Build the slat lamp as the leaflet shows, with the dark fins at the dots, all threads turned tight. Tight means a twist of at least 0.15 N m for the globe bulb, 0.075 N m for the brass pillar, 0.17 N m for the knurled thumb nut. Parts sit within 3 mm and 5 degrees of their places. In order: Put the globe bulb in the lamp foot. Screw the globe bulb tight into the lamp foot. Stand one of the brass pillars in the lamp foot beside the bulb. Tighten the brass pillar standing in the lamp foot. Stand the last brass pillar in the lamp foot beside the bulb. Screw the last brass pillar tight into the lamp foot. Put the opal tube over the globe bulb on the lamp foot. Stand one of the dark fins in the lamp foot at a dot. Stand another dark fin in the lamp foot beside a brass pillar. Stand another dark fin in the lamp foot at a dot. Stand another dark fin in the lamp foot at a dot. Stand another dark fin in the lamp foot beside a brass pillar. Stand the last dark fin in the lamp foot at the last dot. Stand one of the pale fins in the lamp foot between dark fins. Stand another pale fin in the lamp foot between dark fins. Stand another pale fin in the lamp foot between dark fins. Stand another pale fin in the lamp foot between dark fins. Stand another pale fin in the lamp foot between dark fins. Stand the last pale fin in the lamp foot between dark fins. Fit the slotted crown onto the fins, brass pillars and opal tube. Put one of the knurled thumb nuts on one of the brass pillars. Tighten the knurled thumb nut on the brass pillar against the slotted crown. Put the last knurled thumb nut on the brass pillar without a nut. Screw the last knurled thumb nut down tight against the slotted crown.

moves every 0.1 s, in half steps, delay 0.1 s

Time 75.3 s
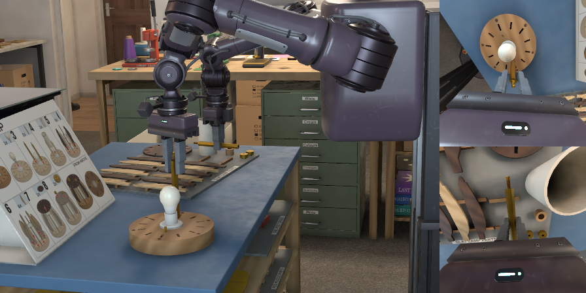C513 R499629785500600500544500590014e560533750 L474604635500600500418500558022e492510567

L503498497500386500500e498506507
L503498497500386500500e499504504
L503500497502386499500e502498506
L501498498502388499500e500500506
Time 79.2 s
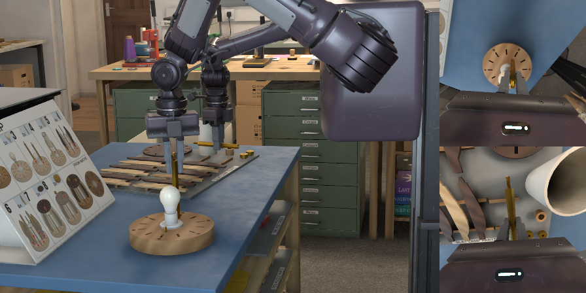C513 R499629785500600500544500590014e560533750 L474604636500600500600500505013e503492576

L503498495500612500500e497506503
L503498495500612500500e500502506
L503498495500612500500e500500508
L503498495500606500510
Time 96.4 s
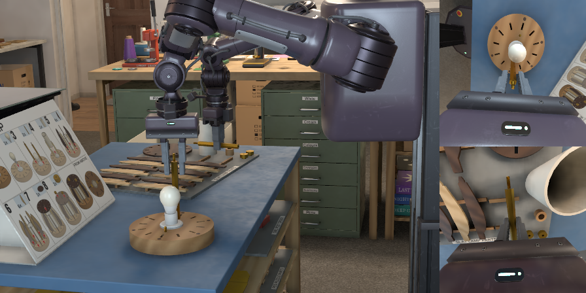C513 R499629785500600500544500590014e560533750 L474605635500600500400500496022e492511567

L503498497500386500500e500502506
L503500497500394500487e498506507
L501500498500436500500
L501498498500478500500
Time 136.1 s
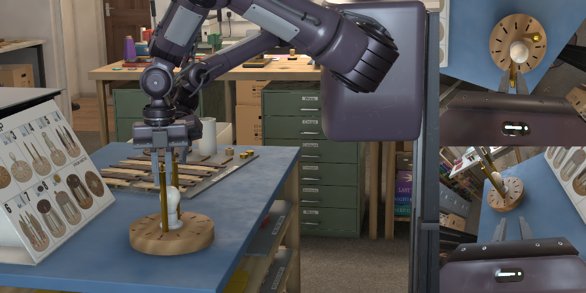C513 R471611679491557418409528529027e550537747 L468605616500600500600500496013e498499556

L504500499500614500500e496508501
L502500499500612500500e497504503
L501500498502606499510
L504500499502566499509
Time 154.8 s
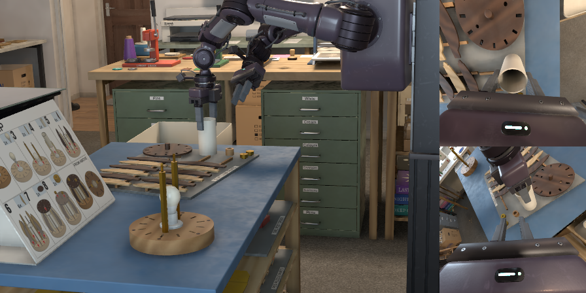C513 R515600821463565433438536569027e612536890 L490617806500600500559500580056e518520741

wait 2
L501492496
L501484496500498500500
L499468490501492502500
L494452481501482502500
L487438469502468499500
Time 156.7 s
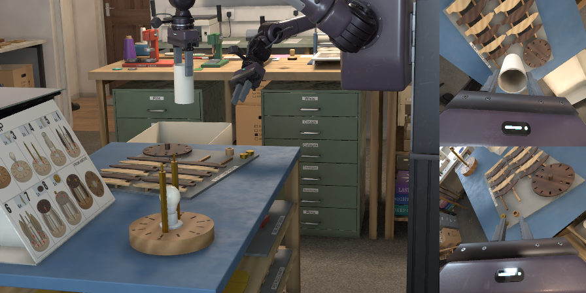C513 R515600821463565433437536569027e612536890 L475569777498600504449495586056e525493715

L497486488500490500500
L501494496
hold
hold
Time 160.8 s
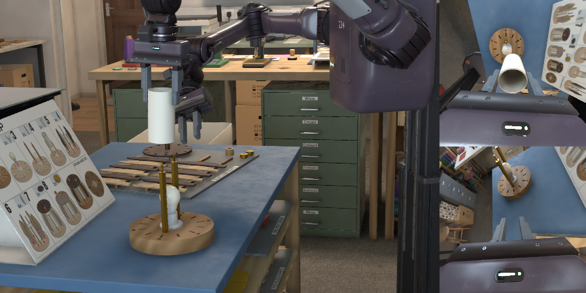C513 R481599692502565424411536528027e528536801 L469565630495600502408494538056e543491605

hold
hold
hold
hold
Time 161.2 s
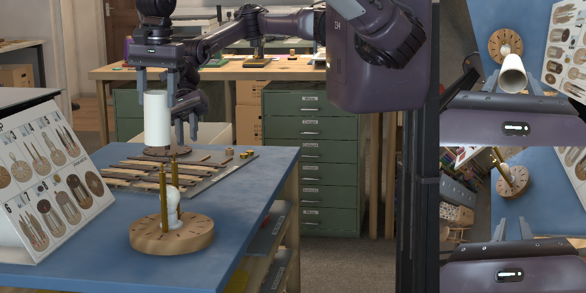C513 R479600692502565424411536528027e528536801 L467566631495600502408495538056e543491605

L505506494499496498500
L509514489499492496500e497500505
L517526480498486494500e502500499
L524538476496482495500
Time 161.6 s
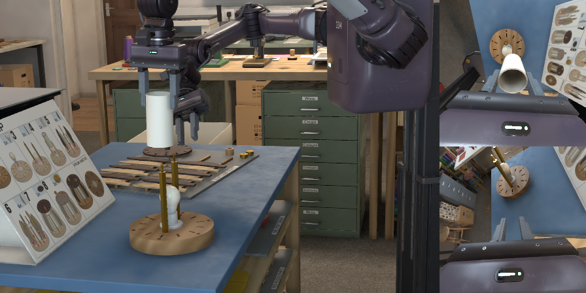C513 R479600692502565424411536528027e528536801 L468567629497600502406496535056e543491605

L520550482497486497500
L512558490499492498500
L505556496
L503550497
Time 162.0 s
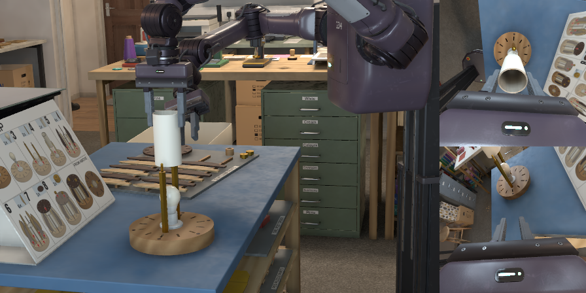C513 R480600692502565424411536528027e528536801 L471578626500600500403500525056e542495601

L504534499
L504516501
L504504501
hold
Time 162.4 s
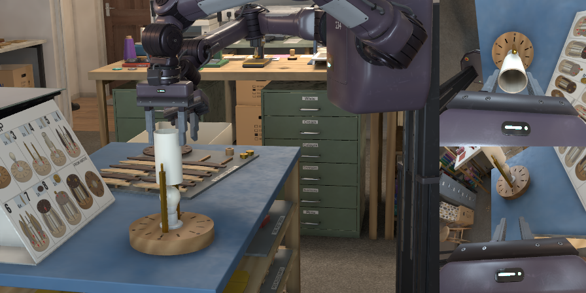C513 R479600692502565424411536528027e528536801 L471586626500600500403500525056e541499599

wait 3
L502498499
hold
L502498499
hold
hold
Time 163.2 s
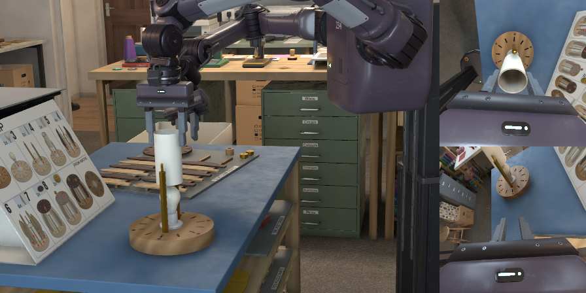C513 R479600692502565424411536528027e528536801 L471586626500600500403500525056e541499599

L502500499
L502504499
L502514499
L502524499
L502536499
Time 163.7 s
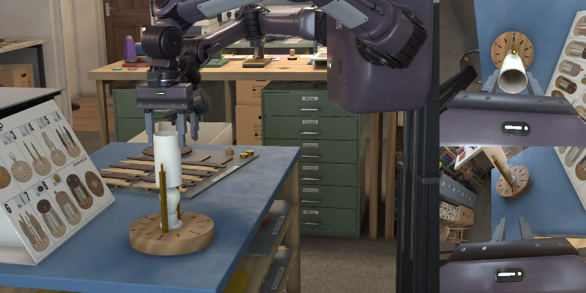C513 R479600692502565424411536528027e528536801 L471588626500600500403500525056e540499599

L502546499500500500500
L502552499
L502552499e482538497
L504548499e483542492
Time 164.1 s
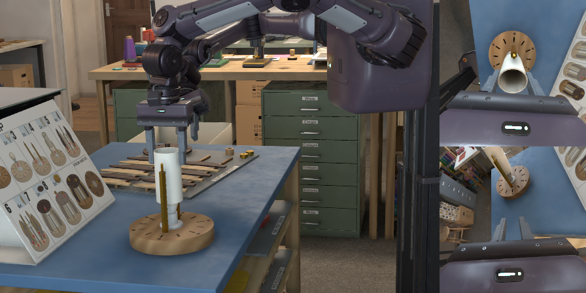C513 R479600692502565424411536528027e528536801 L471598626500600500403500525056e538504598

L504542499e484536496
L504528499
L504514499
L504504499
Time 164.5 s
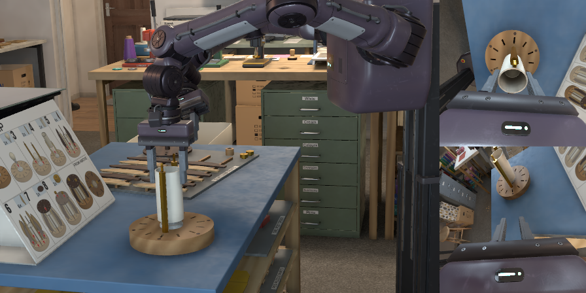C513 R479600692502565424411536528027e528536801 L471607626500600500403500525056e536511596

hold
hold
hold
L502500501
hold
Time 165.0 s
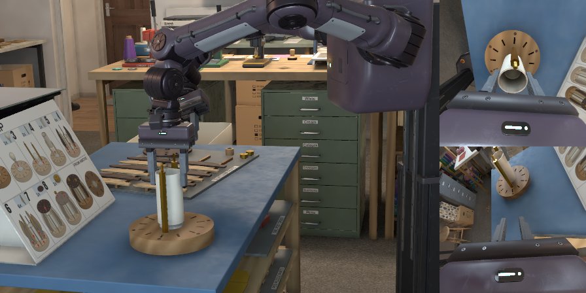C513 R479600692502565424411536528027e528536801 L471608626500600500403500525056e536512596

L502502499
L502504499
L502506499
L504506499
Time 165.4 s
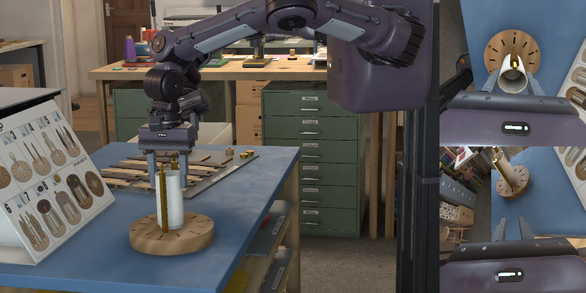C513 R479600692502565424411536528027e528536801 L471609626500600500403500525056e535512596

L504506499
L502508499
hold
hold
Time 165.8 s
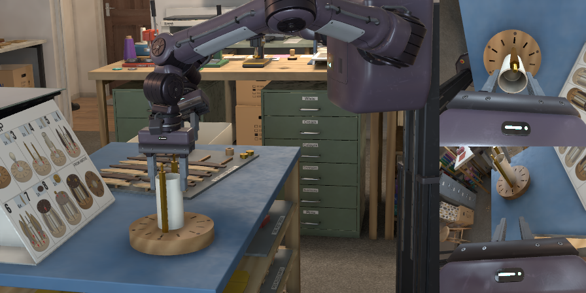C513 R479600692502565424411536528027e528536801 L471611626500600500403500525056e535513596

L502502501500500500514
hold
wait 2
L504500499
hold
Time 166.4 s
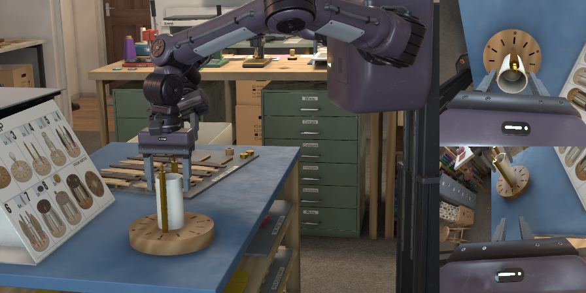C513 R479600692502565424411536528027e528536801 L471611626500600500403500525070e534513597

R504498499500500500503 L504496499
R499502504503504497500 L502494499
R491506511508508491500 L502488499
R478516523514518483500 L502476499
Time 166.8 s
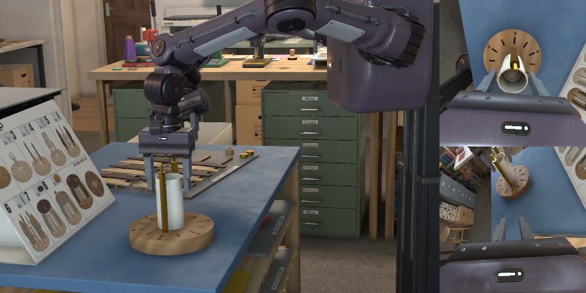C513 R479601692502565424412537530027e528536801 L471611626500600500403500525070e535513596

R469526536522528475500 L504466499
R460530547528536469500 L504462499
R455532551534542465500 L502464499
R453534551536546466500 L502474499
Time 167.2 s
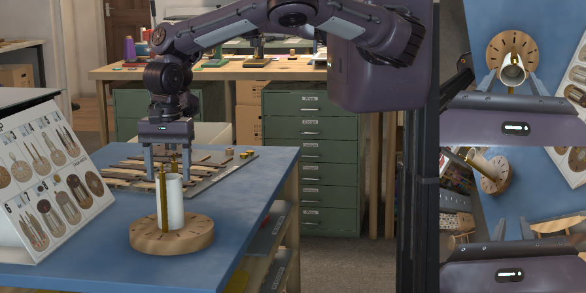C513 R472606700501576435428545552030e525534797 L471604626500600500403500525070e536510596

R453536553535550471500 L502486499
R453534553534552473500 L504494499
R455532553534554475500
R455530553536556481500
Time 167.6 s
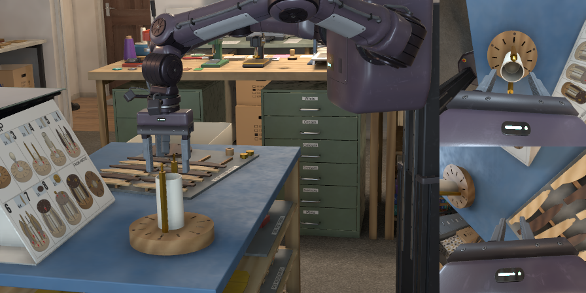C513 R461614712501590457465540584030e518533788 L471601626500600500403500525070e537509596

R455530553535558484500
R455530553534558488500
R458530550533558490500
R463524544527552494500
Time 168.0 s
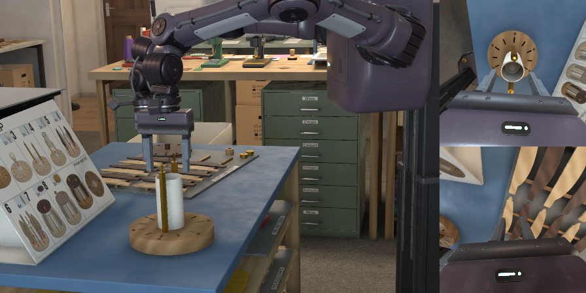C513 R450621724500598482511518598030e511533775 L471601626500600500403500525070e537508596

R471520538522542498500
R484512523515526500500
R493506512507514502500
hold
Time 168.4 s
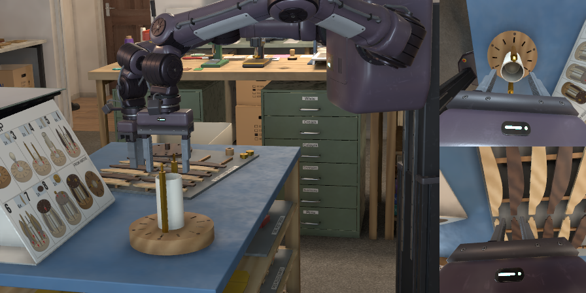C513 R443626731501600498542501591030e507535764 L471601626500600500403500525070e537508596

hold
hold
hold
hold
hold
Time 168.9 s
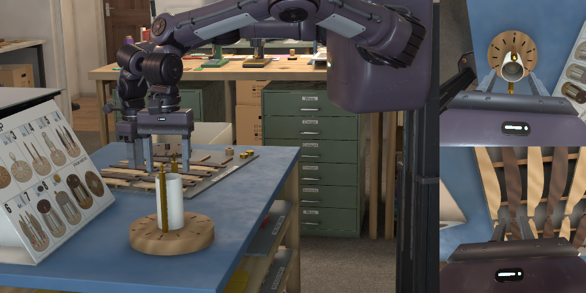C513 R442626732500600499544501590030e507536764 L471601626500600500403500525070e537508596

R504498501
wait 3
R502504501
R502512501
R502524501502500499500
R502532501
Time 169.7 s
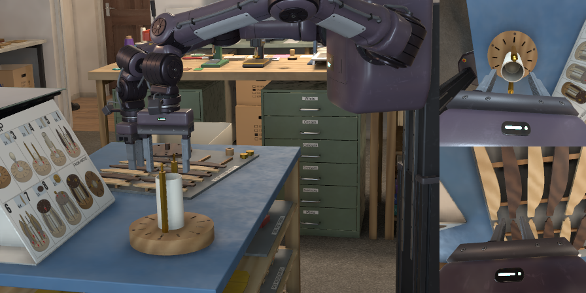C513 R442628732500600499544501590030e507536764 L471601626500600500403500525070e537508596

R502536501
R504534501
R504522501
R504510501500500500470
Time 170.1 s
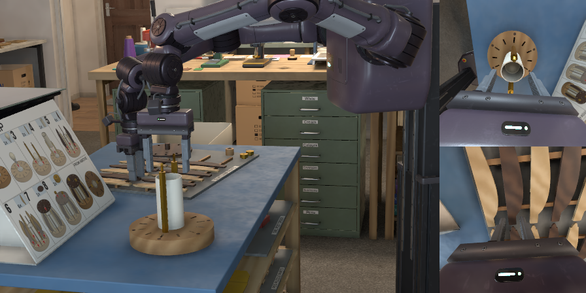C513 R442635732500600500544500590030e506541761 L471601626500600500403500525070e537508596

hold
hold
hold
hold
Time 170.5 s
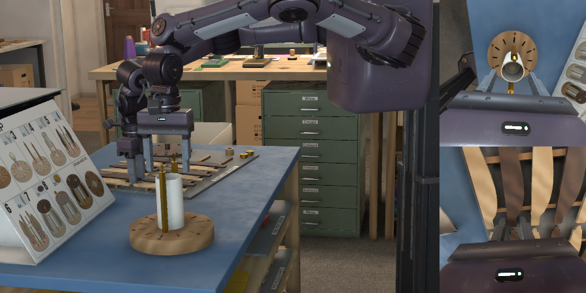C513 R442637732500600500544500590030e506542760 L471601626500600500403500525070e537508596

hold
hold
hold
L502498501500500500460
R504492501 L501494502502498499460
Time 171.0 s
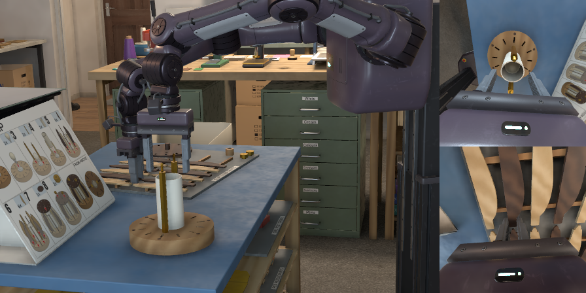C513 R442637732500600500544500590017e506542760 L471601626500600500403500525070e537508596

R504484499 L499486504504494499460
R505470494499496504500 L497472511510488497500
R507460488498488509500e506472521 L494460521515482494500
R510460472497476518500e507468538 L493454527518478491466
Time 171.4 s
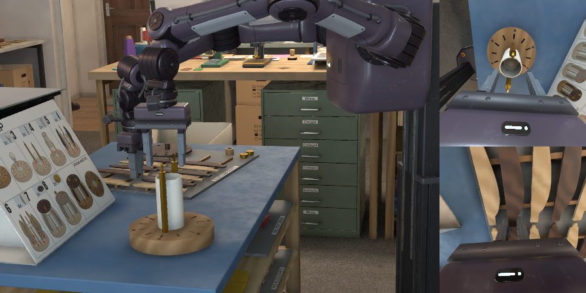C513 R442632731498600500542501591017e507540762 L470596628502600505402501518053e537508596

R515464458496464528500 L492454536522474489500
R521474452495456539500 L490460545523470487500e485500527
R528482448495450547500 L492470550523470485500e481500535
R537486448498450551500 L491478555522470483500e479510533
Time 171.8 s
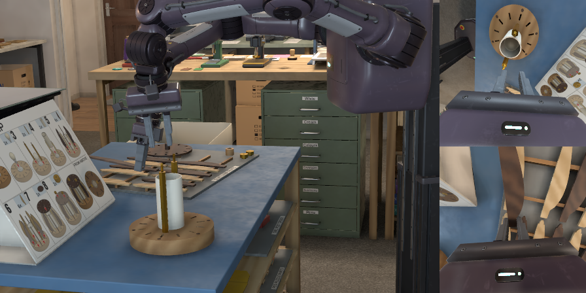C513 R445626722474596493512510599017e511533776 L467587636508597523400509498026e535508600

R540486446499454554500 L490486557522470483500e474520533
R539490443502456556500 L488492558520470482500e475522535
R538492437506460555500 L488496558519470480500e477522534
R534492432510462553500 L490502557519472480500
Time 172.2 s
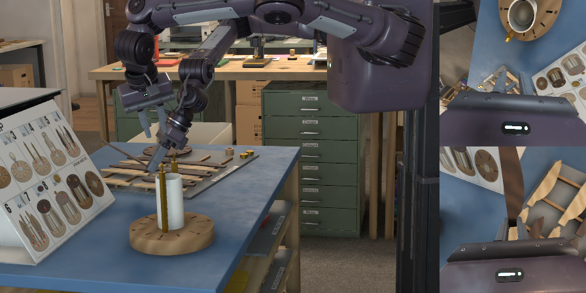C513 R454623710442579479473505596017e518534788 L464584649514591540405524478026e531510605

R533490428514464554500 L491504553518476482500
R534490425517468551500e481532472 L495504545514482485500
R537492429518470547500e479544464 L498504534509486489500e487518520
R536494439518476541500e476536455 L500502523507490494500e490516515
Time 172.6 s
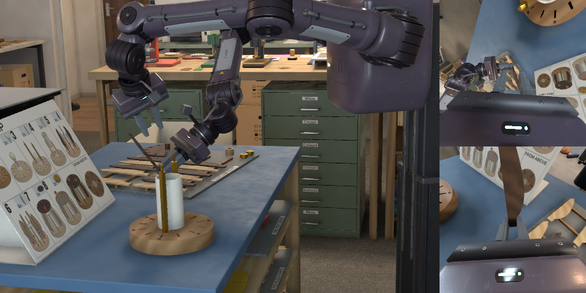C513 R461622694423555469451480585017e516538786 L461585660517583553414539466026e527516611

R532492453518482532500e477522449 L503500512503496497500
R522496469512488519500e483518463 L505502503
R512496484505494511500e492514481
hold
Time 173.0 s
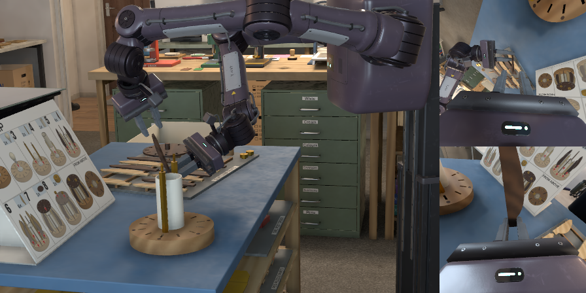C513 R467621686417543465448461576017e512544777 L461586662518581555416542465026e526518612

hold
hold
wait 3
L506500500
hold
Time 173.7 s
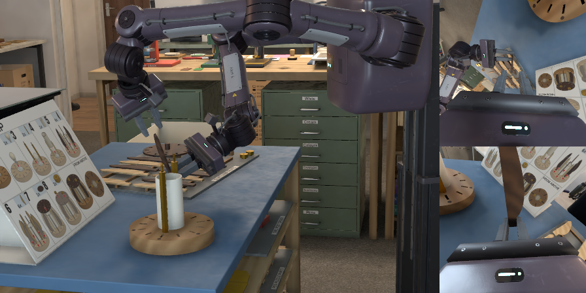C513 R467621685417542465448460575017e511544776 L461586662518581555416542465026e526518612

hold
L506498500
hold
hold
L505504503
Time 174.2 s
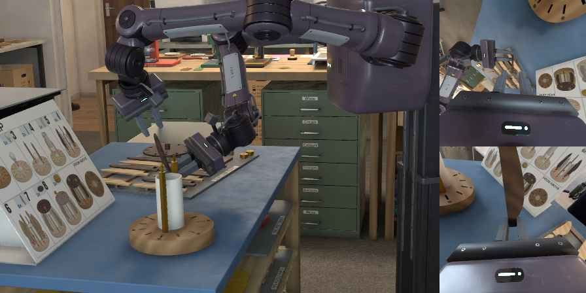C513 R467621685417542465448460575017e511544776 L461586663518581555416542465026e526518611

L507510508
L511522517
L513532523
L515542529
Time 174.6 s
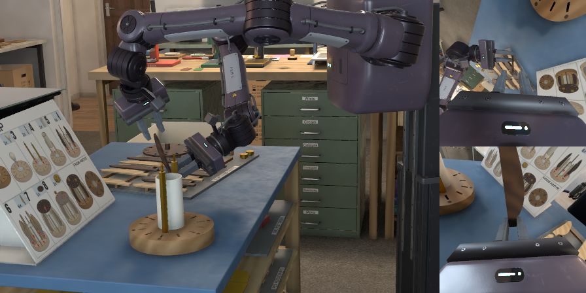C513 R467621685417542465448460575017e511544776 L462590665518581555416542465026e526520611

L516546533
L515544531
L512536526
L509522516
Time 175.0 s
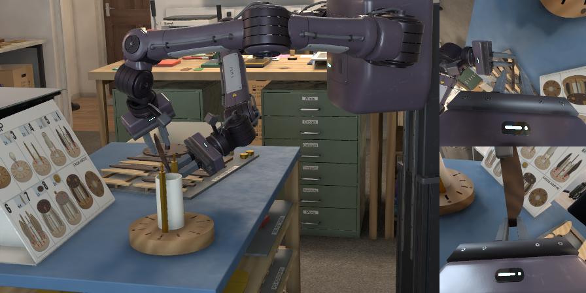C513 R467621685417542465448460575017e511544776 L464599672518581555416542465026e525527610

L507510508
hold
L504500501
L504498499502498499474
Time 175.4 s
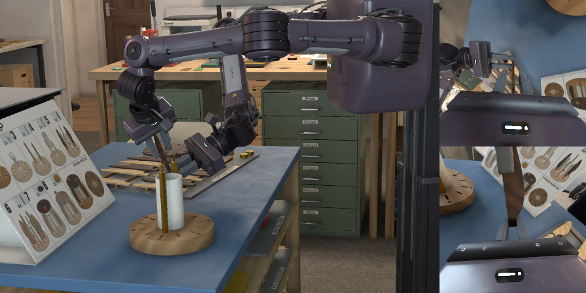C513 R467621685417542465448460575017e511544776 L465602674518582555416542465026e525529610

hold
L504500499500500500500
hold
L504498501
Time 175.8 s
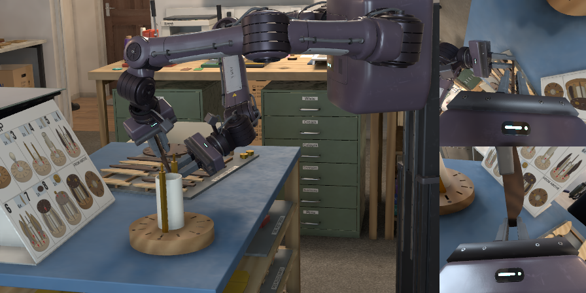C513 R467621685417542465448460575017e511544776 L465602674518581556417543465007e525529610

hold
R504500499500500500514
hold
R502500499
hold
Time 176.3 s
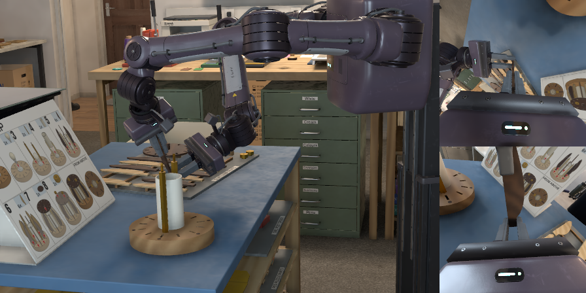C513 R467621685417542465448460576017e511544776 L465602674518581555417542464004e525529610

hold
hold
R504498501
R509496502
R516492506e505508511
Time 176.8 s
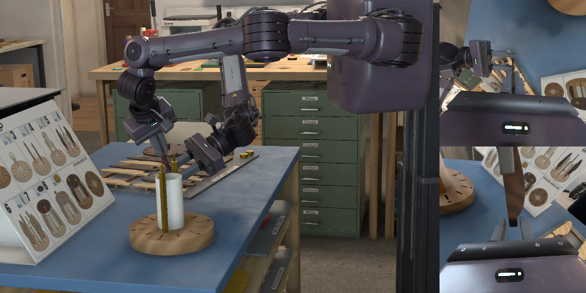C513 R467621685417542465448460575031e511544776 L465602674518581556417542465004e525529610

R528486510e510512520
R536482515e513512523
R529486512e509508516
R519492507e507508510
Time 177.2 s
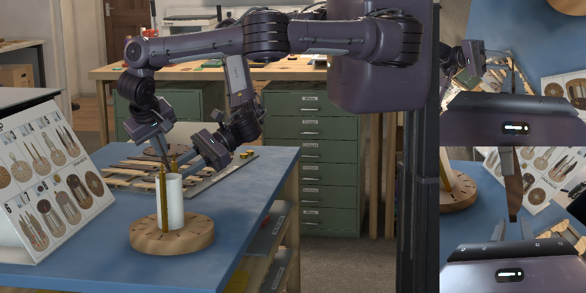C513 R472618687417542465448460575031e513546779 L465602674518581556417543465004e525529610

R511494501e504506505
Re501506502
hold
hold
